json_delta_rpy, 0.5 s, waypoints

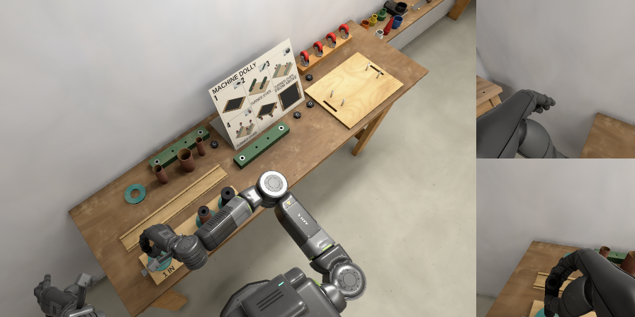R 449 202 191, 12 54 -83, 99 -4 12, 18, tips 15 29 124, 24 62 125, 6 61 125, -10 42 56, -22 42 51. L 447 394 312, 54 -18 -82, -53 -83 -17, 96, tips 15 12 123, 21 -106 124, 4 -106 125, -13 -107 122, -28 -104 102. Base. Camera 99 62 1200, 40 -24 -89, -55 -83 -3

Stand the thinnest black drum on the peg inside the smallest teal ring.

{"right": {"position": {"x": -1.0, "y": -0.5, "z": -41.1}, "rotation": {"roll": 0.0, "pitch": 0.4, "yaw": 0.0}, "grip": 0.03, "thumb": {"thumb_x": 2.3, "thumb_y": 15.2, "thumb_z": -4.1}, "index": {"index_x": -1.0, "index_y": -7.8, "index_z": -2.5}, "middle": {"middle_x": -0.2, "middle_y": -6.2, "middle_z": -2.6}, "ring": {"ring_x": -0.5, "ring_y": -0.5, "ring_z": 0.5}, "little": {"little_x": 0.7, "little_y": -0.8, "little_z": 0.6}}, "left": {"position": {"x": 0.0, "y": -0.1, "z": 0.0}, "middle": {"middle_x": 0.0, "middle_y": 0.1, "middle_z": 0.0}}, "base": {"forward": -0.1, "left": -0.2, "turn_left": 0.0}}
